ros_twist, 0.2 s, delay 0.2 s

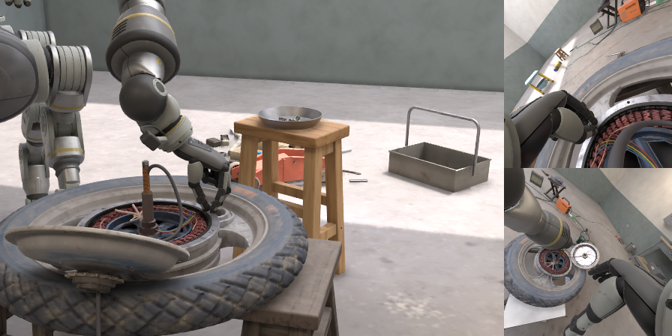R 427 64 646, 0 0 -100, 100 0 0, 81, tips 13 -10 103, 18 89 104, 3 90 105, -11 90 102, -24 88 86. L 702 279 330, 0 0 -100, -35 -94 0, 0, tips 14 -34 104, 20 -44 105, 5 -44 105, -9 -36 48, -19 -35 44. Camera 1586 -136 713, -83 46 -31, 49 87 0

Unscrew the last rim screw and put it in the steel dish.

right_twist: {linear: {x: -0.001, y: 0.001, z: 0.000}, angular: {x: 0.00, y: 0.00, z: 0.00}}
right_gripper: {position: 0.081}
right_thumb: {thumb_x: 0.000, thumb_y: 0.000, thumb_z: 0.000}
right_index: {index_x: 0.000, index_y: 0.000, index_z: 0.000}
right_middle: {middle_x: 0.000, middle_y: 0.000, middle_z: 0.000}
right_ring: {ring_x: 0.000, ring_y: 0.000, ring_z: 0.000}
right_little: {little_x: 0.000, little_y: 0.000, little_z: 0.000}
left_twist: {linear: {x: -0.001, y: 0.002, z: 0.000}, angular: {x: 0.00, y: 0.00, z: 0.00}}
left_gripper: {position: 0.012}
left_thumb: {thumb_x: -0.001, thumb_y: 0.038, thumb_z: 0.001}
left_index: {index_x: -0.001, index_y: -0.028, index_z: 0.002}
left_middle: {middle_x: 0.001, middle_y: -0.034, middle_z: 0.002}
left_ring: {ring_x: 0.000, ring_y: 0.002, ring_z: 0.019}
left_little: {little_x: 0.000, little_y: 0.005, little_z: 0.011}
